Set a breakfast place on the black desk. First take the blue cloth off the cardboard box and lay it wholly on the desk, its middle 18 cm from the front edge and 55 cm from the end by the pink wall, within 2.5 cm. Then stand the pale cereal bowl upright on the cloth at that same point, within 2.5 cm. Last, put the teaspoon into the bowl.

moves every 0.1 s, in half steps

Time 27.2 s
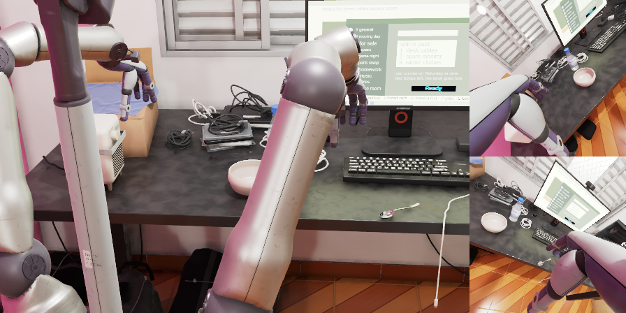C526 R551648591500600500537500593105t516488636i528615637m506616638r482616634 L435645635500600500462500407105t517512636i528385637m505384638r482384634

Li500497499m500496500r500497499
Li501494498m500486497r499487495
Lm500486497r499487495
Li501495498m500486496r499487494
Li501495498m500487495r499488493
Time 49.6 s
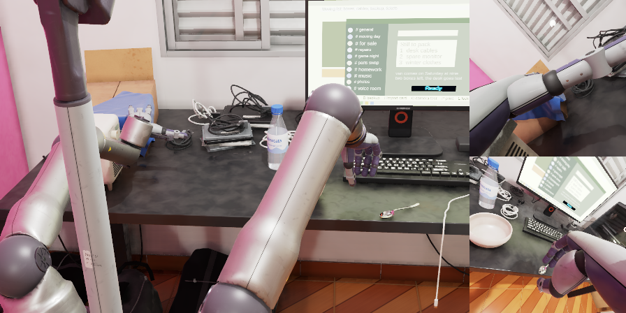C526 R564691617503600506553493585032t517527637i525576638m505576638r486577633 L423707720487586550504551414105t635497536i534340604m505343623r478340606

L501504532m500499500
L502514518
L502520508
L500516502
L498508496
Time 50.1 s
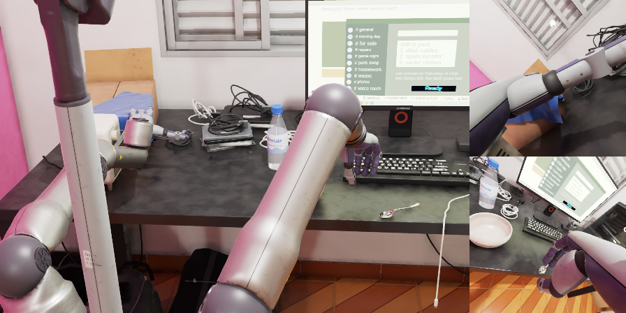C526 R564691617503600506553493585032t517527637i525576638m506576638r486577633 L424711723487585551504552415105t635497536i534340604m506339621r478340606

L498504488m500502501
L500504482
L501502476m500503503
L501502474m500503503
L499502474
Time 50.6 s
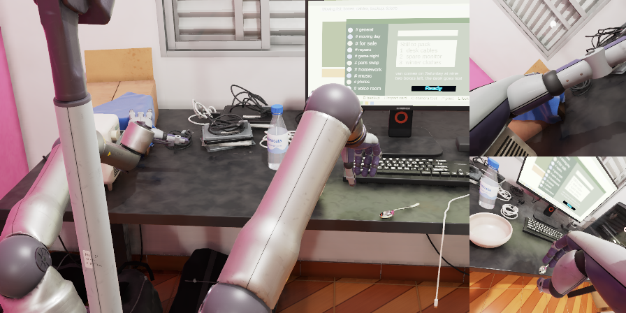C526 R564691617503600506553493585032t517527637i525576638m505576638r486577633 L424711718487585551504552415105t635497536i534340604m505339620r478340606

L499500478
L498490486
L502480494m500503502
L506474490
L512480486
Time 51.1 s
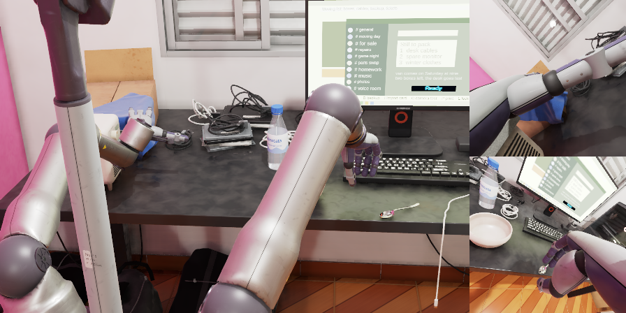C526 R564691617503600506553493585032t517527637i525576638m506576638r486577633 L424707714487585551504552414105t635497536i534340604m505342622r478340606

L508486490
L504496496
hold
hold
hold
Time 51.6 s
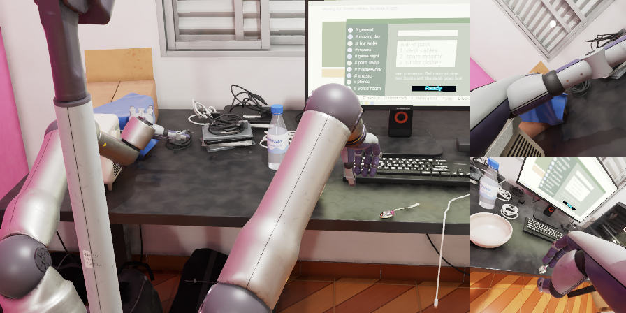C526 R564691617503600506553493585032t517527637i525576638m506576638r486577633 L425706713487585550504551414105t635497536i534340604m506342622r478340606

hold
hold
hold
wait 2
L495504524
L491506546
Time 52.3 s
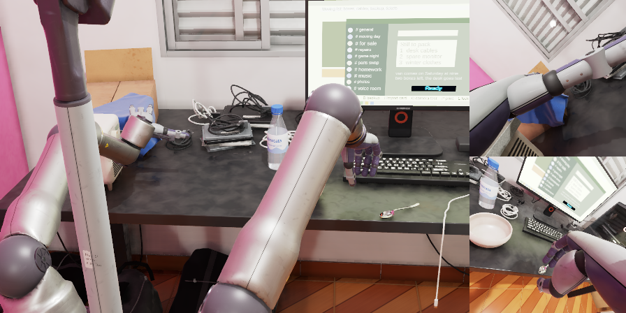C526 R564691617503600506553493585032t517527637i525576638m506576638r486577633 L425707717487586550504551414105t635497536i534340604m505342622r478340606

L491512546
L495512538
L499518522
L502520508
L498514502
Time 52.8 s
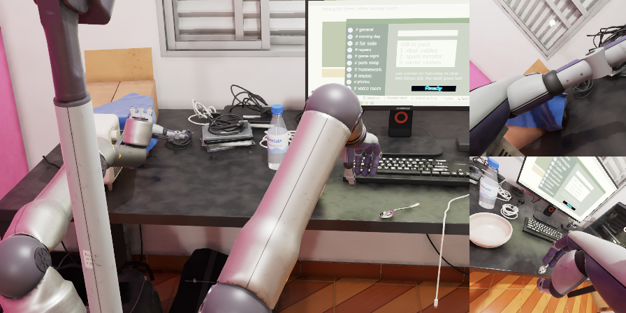C526 R564691617503600506553493585032t517527637i525576638m506576638r486577633 L423710723487585551504551414105t635497536i534340604m505341621r478340606

L500510498
L500506490
L500504482
L501502476
L501502472
